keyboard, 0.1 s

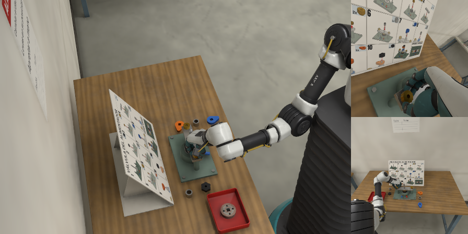R 3 1453 1108, 0 100 0, -70 0 71, 17, tips 12 31 124, 24 64 125, 6 63 125, -10 40 63, -21 39 57. Base. Camera 1562, -4 74 67, 100 5 0

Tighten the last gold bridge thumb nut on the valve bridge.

> e9 x17 little 0 1 -1
